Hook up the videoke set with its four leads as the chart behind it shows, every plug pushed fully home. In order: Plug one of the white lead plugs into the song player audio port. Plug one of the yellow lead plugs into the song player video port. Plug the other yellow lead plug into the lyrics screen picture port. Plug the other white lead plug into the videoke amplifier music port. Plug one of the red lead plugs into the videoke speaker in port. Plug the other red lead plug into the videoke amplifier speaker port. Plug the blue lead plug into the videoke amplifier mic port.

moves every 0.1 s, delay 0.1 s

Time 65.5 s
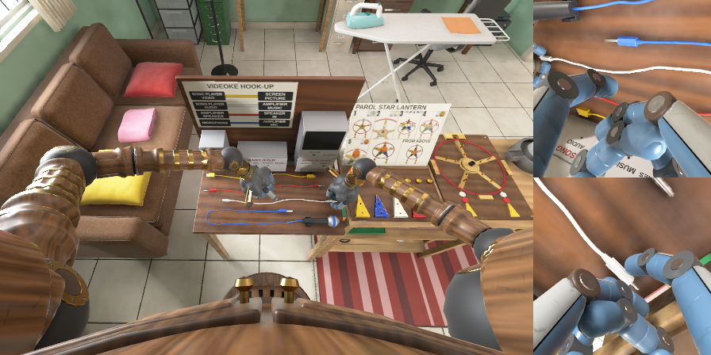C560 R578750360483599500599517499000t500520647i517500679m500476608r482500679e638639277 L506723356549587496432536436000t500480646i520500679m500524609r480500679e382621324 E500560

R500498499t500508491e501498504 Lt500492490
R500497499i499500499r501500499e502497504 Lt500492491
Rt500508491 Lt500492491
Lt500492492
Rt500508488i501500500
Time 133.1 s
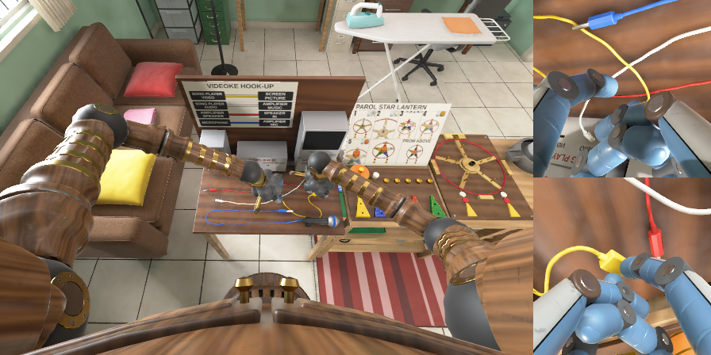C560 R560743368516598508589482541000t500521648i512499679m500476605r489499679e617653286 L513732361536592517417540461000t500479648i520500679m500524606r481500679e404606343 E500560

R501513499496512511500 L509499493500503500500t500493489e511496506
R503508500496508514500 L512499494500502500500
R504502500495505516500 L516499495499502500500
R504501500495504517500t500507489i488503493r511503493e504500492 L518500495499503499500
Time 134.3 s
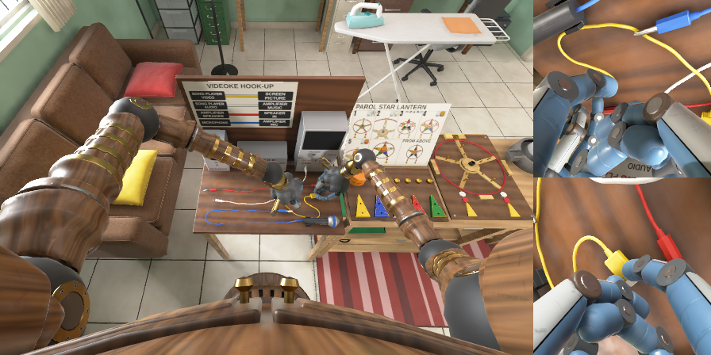C560 R561748368446584491583555514000t500521647i512502679m500476605r488502679e614659275 L534733356539591510414540470000t500479647i520500679m500524606r481500679e425605349 E500560

R500501498498502511500 L517499496499503499500e519499503
R499491497 L517499496499502499500e519498503
R500479494500498499500 L517499496499502499500e521497503
R507470486501493498500 L517499496499502500500t500493492
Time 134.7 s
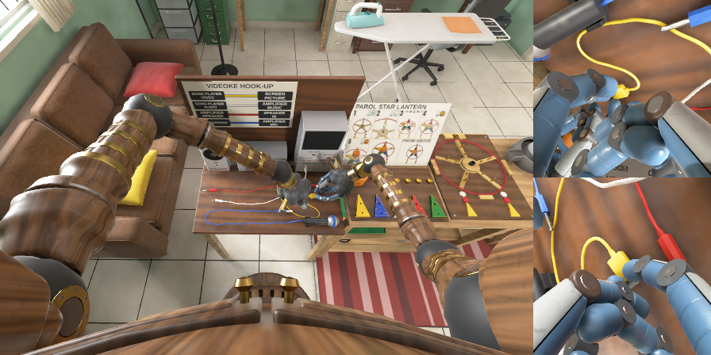C560 R561746368435576491575565510000t500521647i512503679m500476605r488503679e613659275 L541733354540591507413540472000t500479646i520500679m500524605r481500679e430605349 E500560

R513469480500489500500e518489497 L516499496500502500500t500493493
R510480486499491500500 L509499497t500493493
R503493495
hold
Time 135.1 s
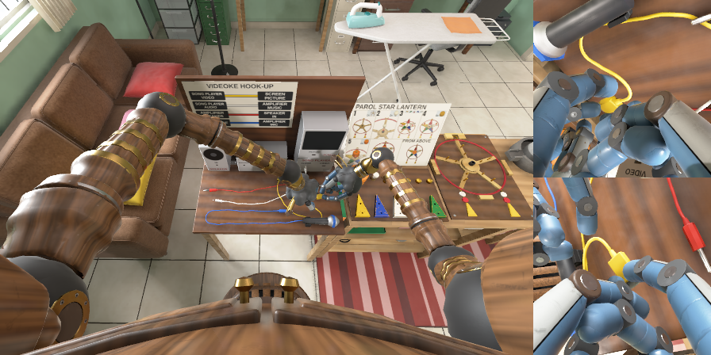C560 R565735362438577484575564520000t500521647i512503679m500476605r488503679e619657272 L548733354540591505412540474000t500479648i520500679m500524606r481500679e437604350 E500560

L498500499t500493489
hold
hold
R501498498
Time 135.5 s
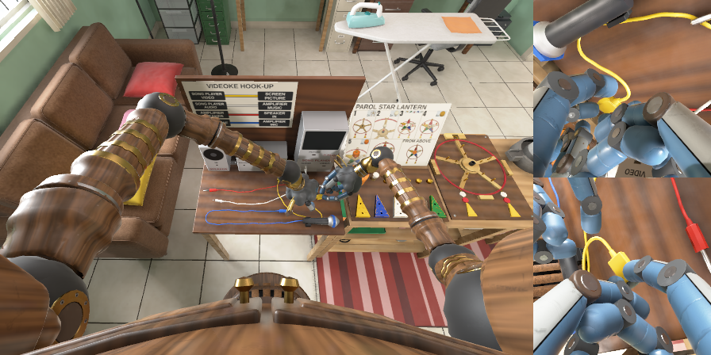C560 R565735362438577483574564519000t500521647i512503679m500476605r488503679e619657272 L548733353540591505412540474000t500479646i520500679m500524605r481500679e437605350 E500560

L499499498
Lt500493492
Lt500493493
hold
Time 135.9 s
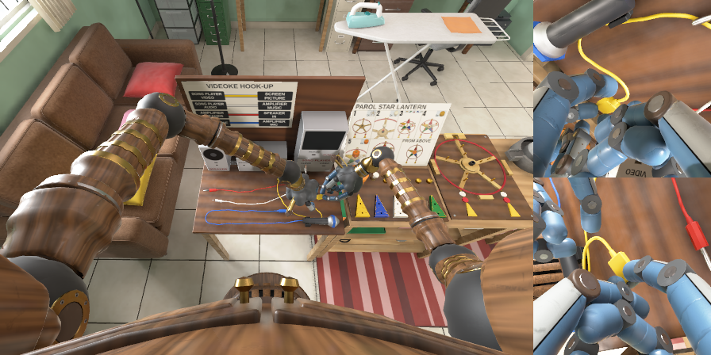C560 R565735362438577483574564519000t500521648i512503679m500476605r488503679e619657272 L548733353540591505412540474000t500479647i520500679m500525605r481500679e437605350 E500560

Lt500493492
L502502502499500500500
L508507509499500499500t500493489
L512510512
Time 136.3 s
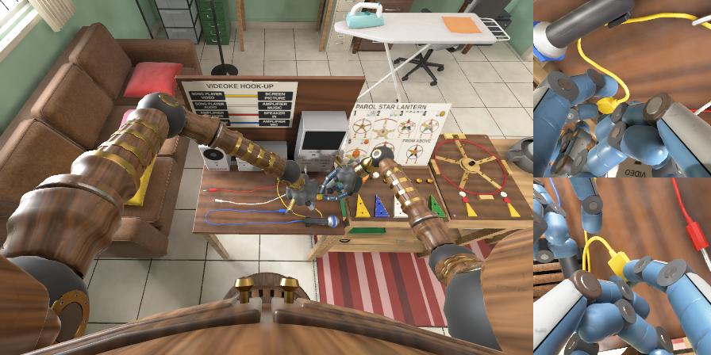C560 R566735362438577483574564519000t500521647i512503679m500476605r488503679e619657272 L548734354540591504412540474000t500479647i520500679m500524606r481500679e438604350 E500560

L511509509499500499500
L510507505e510512495
L508505503e505515494
L505503501t500493492e505509496
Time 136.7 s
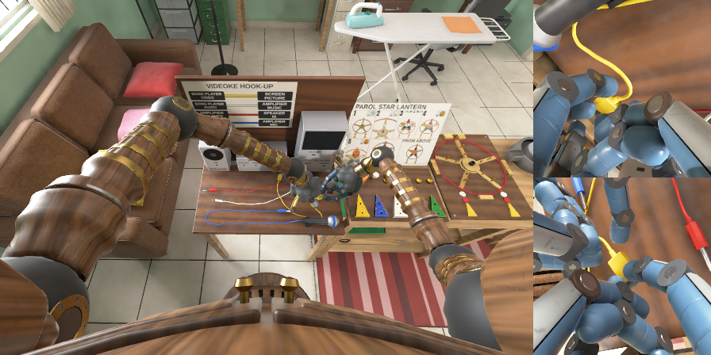C560 R565735362438577483574564519000t500521648i512503679m500475605r488503679e619657272 L554739358541591503413540473000t500479646i520500679m500524605r481500679e444609348 E500560

Lt500493493e503505498
Lt500493493
hold
hold
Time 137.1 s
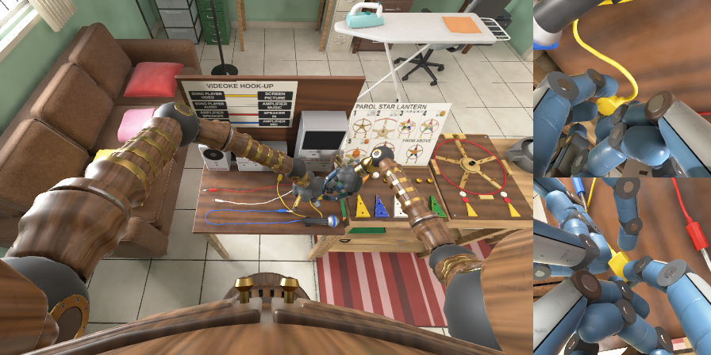C560 R565735362438577483574564519000t500521647i512503679m500476605r488503679e619657272 L555739359541591503413541473000t500479648i520500679m500524605r481500679e445610348 E500560

Lt500493489
hold
L499498499
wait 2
Lt500493492
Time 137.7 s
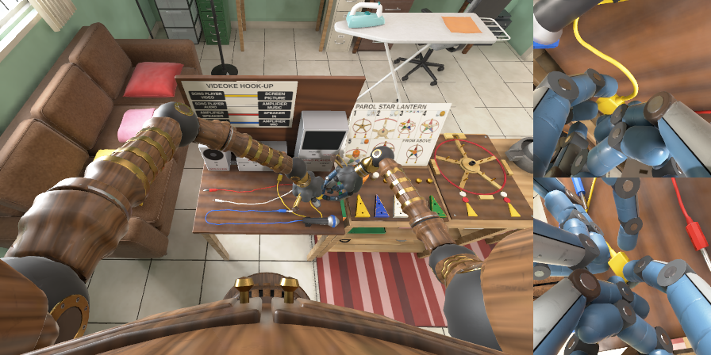C560 R565735362438577483574564519000t500521647i512503679m500476605r488503679e619657272 L555739359542591503413541473000t500479647i520500679m500525605r481500679e445610348 E500560

Lt500493493
Li492500499r508500499
Lt500493492
Li492500499r508500499
L499499499t500493489i492499499r508500499
Li492498498r508500498
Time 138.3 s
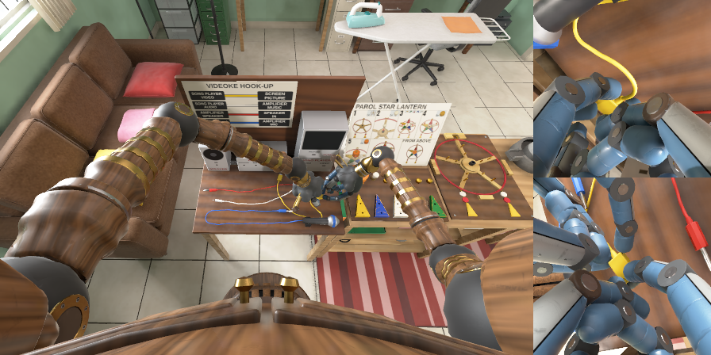C560 R566735362438577483574564519000t500521647i512504679m500476605r488504679e619657272 L555739359541591503413541473000t500479647i513501679m500524606r487500679e444610348 E500560

Li492498498r508499498
Li491497497r509499497
Li490497496r509498496
Lt500493492i488496494r509497495
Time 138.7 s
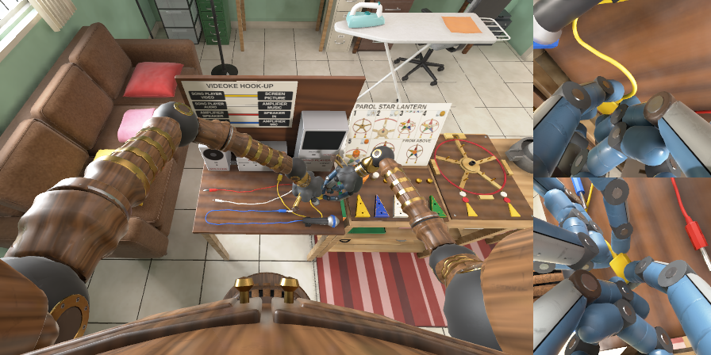C560 R566735362438577483574564519000t500521647i512505679m500476605r488505679e619657272 L555739359541591503413541473000t500479646i511500681m500524605r490501680e444610348 E500560

hold
hold
Rt500507490i508500501r492500501
hold
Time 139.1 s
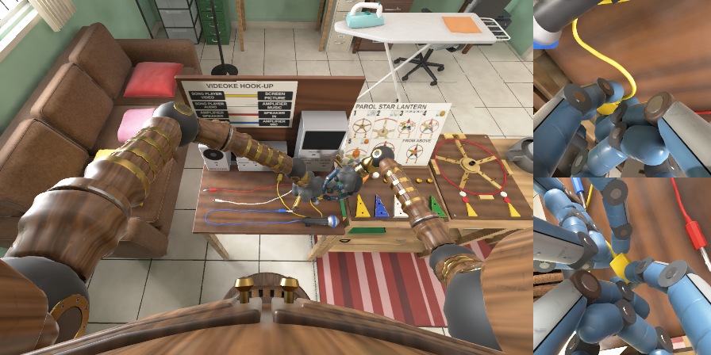C560 R566735362438577483575564519000t500521647i512505679m500476605r488505679e619656272 L555739359541591503413541473000t500479647i511499681m500524605r490499680e444610348 E500560

Rt500507491i508500501
Rt500507492i508500500r494500501
Rt500507493i503499500r499499500
Rt500507492i501497499r500497499
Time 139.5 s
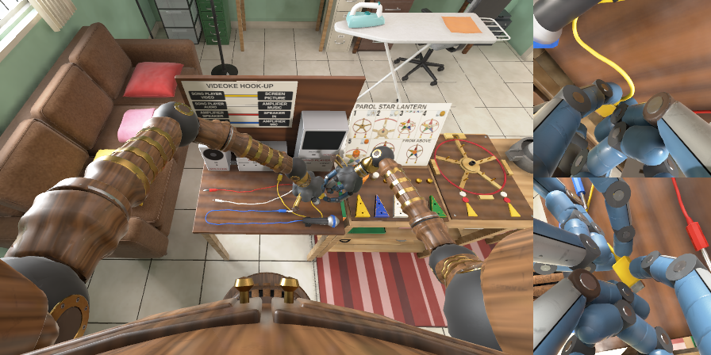C560 R565735362438577483574564519000t500521647i520505679m500476605r480505680e619657272 L555739359542591503413541473000t500479647i511497681m500524605r489497680e445610348 E500560

Rt500507489i499496500r501496499
Rt500507490i499496500r500497499
Rt500507490r499498500
Rt500506490
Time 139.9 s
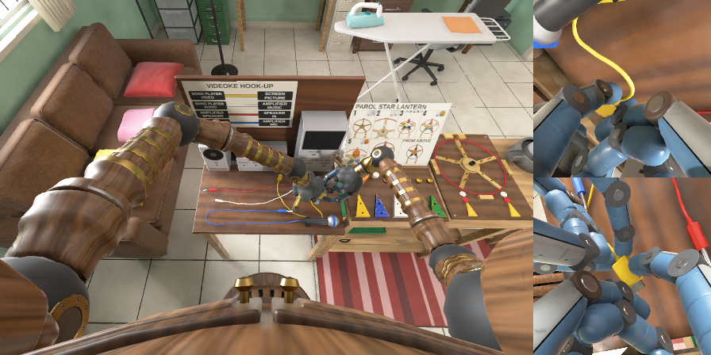C560 R565735362438577483574564519000t500522646i520501679m500476605r481501679e619657272 L555739359542591503413541473000t500479647i511497681m500524605r489497680e445610348 E500560

hold
Rt500506491
R501497499
R513488502t500507493
R525478504501499499500t500507493 L499499499500499500500
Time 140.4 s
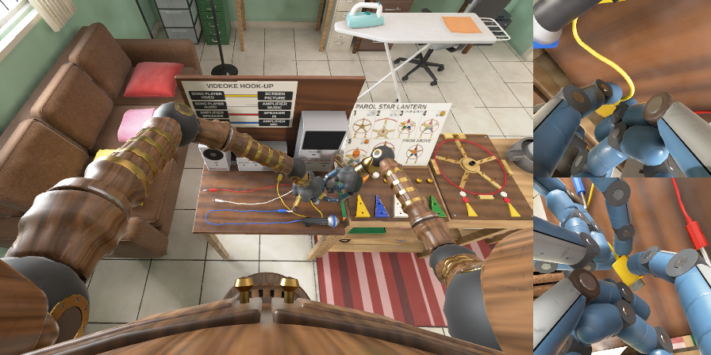C560 R568733362438577483574564520000t500521646i520500679m500475604r480501679e621656272 L555739359542591503413541473000t500479647i511497681m500524605r490497680e445610348 E500560

R528478499503495495500t500507493 L501499501500493500500
R526484493505490492500t500507493e520485500 L503499503500486500500
R524488490507488490500e520485498 L504499504500482500500
R523490488507488490500t500507490 L504499504501481500500
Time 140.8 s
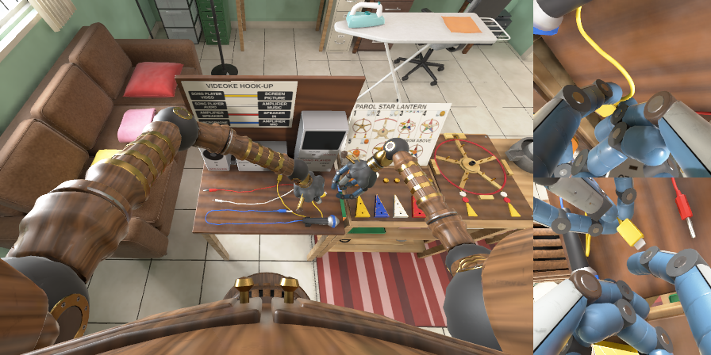C560 R580726360449584483578554533000t500521648i520500679m500476605r480501679e629650270 L557739361540591510419540458000t500479647i511497681m500524605r490497680e443614346 E500560

R522490488507488490500 L504498504501482499500
R522490488508488490500t500507489 L504498505501482499500
R522491487508488490500t500507491 L504499505501482499500e505517490
R523491487508488491500 L505499504501482499500e508516490
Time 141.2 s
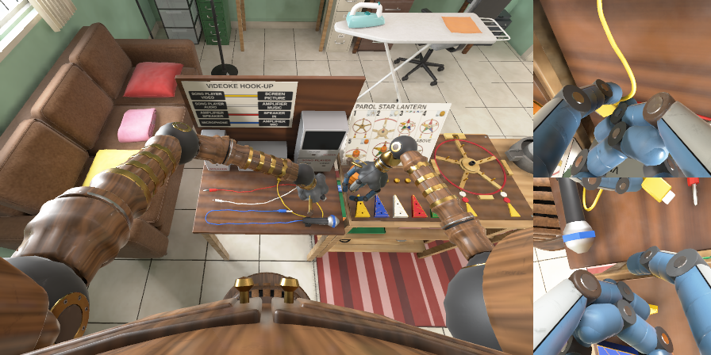C560 R591722355466593486576536553000t500522646i520500679m500476605r480501679e636646263 L559739364536591521434541437000t500479647i511497681m500524605r490497680e443623341 E500560

R523491487509489492500t500506492 L505499504501481500500e510516490
R523491487510489492500t500506493 L505499504501481500500e512515490
R523490487510489492500 L505499505501482499500
R523490486510489493500 L505498506501482500500
